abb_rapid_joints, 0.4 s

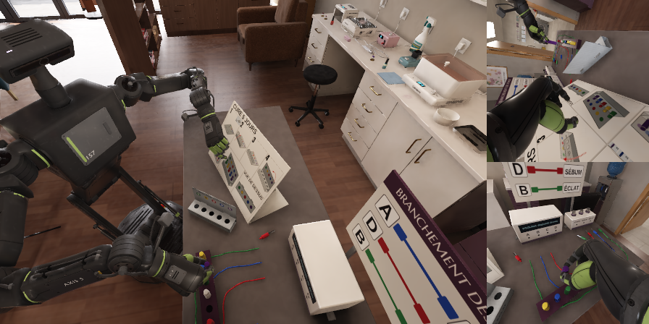R joints 77 44 -71 89 63 -57 68, 628 -153 174, 9 49 -87, 98 -19 0, 2, tips 15 34 124, 16 58 126, 6 45 63, -10 41 57, -22 42 52. L joints 48 70 -40 129 67 -61 -25, 460 242 178, 53 22 -82, -38 93 1, 24, tips 15 -20 124, 15 -74 126, 7 -43 74, -10 -40 66, -21 -39 59. Torso joints 441. Base. Camera 804 -276 842, -29 58 -76, 89 45 0
T_ROB_R: MoveAbsJ [77.3,43.7,-71.4,89.2,62.6,-56.5,68.3], vmax, fine, tool0;
T_ROB_R: g_MoveTo 2.3;
T_ROB_R: Set_thumb [15.1,34.2,124.0];
T_ROB_R: Set_index [15.8,58.1,125.6];
T_ROB_R: Set_middle [6.3,44.8,63.3];
T_ROB_R: Set_ring [-9.8,41.0,57.0];
T_ROB_R: Set_little [-21.7,41.5,51.6];
T_ROB_L: MoveAbsJ [47.8,69.7,-39.7,129.1,66.8,-60.8,-25.1], vmax, fine, tool0;
T_ROB_L: g_MoveTo 24.1;
T_ROB_L: Set_thumb [14.8,-19.6,124.2];
T_ROB_L: Set_index [15.3,-74.2,125.5];
T_ROB_L: Set_middle [6.6,-43.2,74.3];
T_ROB_L: Set_ring [-9.8,-40.4,65.8];
T_ROB_L: Set_little [-21.0,-38.7,59.3];
Set_torso [441.1];
Set_base [0.0,0.0,0.0];

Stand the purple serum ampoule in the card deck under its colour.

T_ROB_R: MoveAbsJ [75.9,35.1,-75.0,100.9,43.2,-69.7,98.2], vmax, fine, tool0;
T_ROB_R: g_MoveTo 0.0;
T_ROB_R: Set_thumb [16.2,46.7,120.3];
T_ROB_R: Set_index [17.8,45.9,121.5];
T_ROB_R: Set_middle [6.3,45.1,62.4];
T_ROB_R: Set_ring [-10.0,41.9,56.1];
T_ROB_R: Set_little [-21.6,41.8,50.9];
T_ROB_L: MoveAbsJ [47.9,69.7,-39.7,129.0,66.8,-60.9,-25.1], vmax, fine, tool0;
T_ROB_L: g_MoveTo 24.2;
T_ROB_L: Set_thumb [15.0,-19.8,124.3];
T_ROB_L: Set_middle [6.5,-43.3,73.6];
T_ROB_L: Set_ring [-9.8,-40.4,65.9];
T_ROB_L: Set_little [-20.6,-38.7,59.3];
